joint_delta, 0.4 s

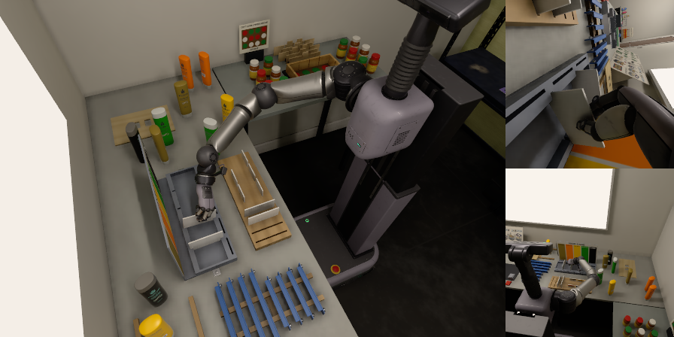R joints 69 33 98 67 -72 -37 -85, 636 -40 44, 50 8 -86, -2 100 8, 0, tips 13 34 104, 21 44 105, 5 45 105, -9 36 47. Torso joints 804. Base. Camera 677 472 955, -24 -55 -80, -92 39 1

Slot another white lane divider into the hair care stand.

R497471506445526470476501t505533480i496485492m498483489r500500500 B500500500
